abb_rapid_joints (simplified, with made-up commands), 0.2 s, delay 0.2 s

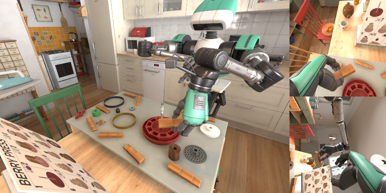R joints 100 22 -97 128 1 -86 52, 463 82 390, 88 -13 -45, 39 74 55, 40, tips 15 20 124, 24 74 125, 6 74 125, -10 40 66, -22 39 60. L joints 84 25 -52 56 60 -96 75, 652 171 309, -16 -55 -82, -62 -59 52, 23, tips 16 -28 124, 23 -66 125, 7 -65 125, -10 -43 56, -22 -42 51. Torso joints 280. Base. Camera 978 359 595, -62 -64 -45, -71 71 -3
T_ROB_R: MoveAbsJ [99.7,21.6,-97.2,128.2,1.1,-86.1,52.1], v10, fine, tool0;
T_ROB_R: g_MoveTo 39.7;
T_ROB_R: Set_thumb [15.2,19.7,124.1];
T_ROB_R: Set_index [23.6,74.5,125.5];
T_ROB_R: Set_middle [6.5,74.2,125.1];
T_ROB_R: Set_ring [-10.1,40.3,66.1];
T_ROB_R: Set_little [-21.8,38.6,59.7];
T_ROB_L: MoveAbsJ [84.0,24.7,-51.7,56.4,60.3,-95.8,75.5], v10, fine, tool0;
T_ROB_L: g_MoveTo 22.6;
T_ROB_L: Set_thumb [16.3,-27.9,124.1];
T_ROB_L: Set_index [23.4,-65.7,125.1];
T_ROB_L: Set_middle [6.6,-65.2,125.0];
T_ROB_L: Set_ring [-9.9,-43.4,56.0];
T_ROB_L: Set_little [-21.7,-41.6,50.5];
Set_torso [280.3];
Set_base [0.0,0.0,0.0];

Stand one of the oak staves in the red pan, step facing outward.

T_ROB_R: MoveAbsJ [99.7,21.6,-97.3,128.2,1.0,-86.1,52.2], v10, fine, tool0;
T_ROB_R: Set_thumb [15.3,19.5,124.2];
T_ROB_R: Set_middle [6.5,74.0,125.4];
T_ROB_R: Set_ring [-10.2,40.7,66.2];
T_ROB_R: Set_little [-21.5,38.6,59.6];
T_ROB_L: MoveAbsJ [91.4,21.2,-53.5,53.3,73.1,-115.6,106.8], v300, fine, tool0;
T_ROB_L: g_MoveTo 7.8;
T_ROB_L: Set_thumb [17.2,-47.8,118.2];
T_ROB_L: Set_index [22.0,-55.5,122.1];
T_ROB_L: Set_middle [5.9,-55.8,121.4];
T_ROB_L: Set_ring [-10.2,-43.2,56.0];
T_ROB_L: Set_little [-21.1,-40.7,50.8];
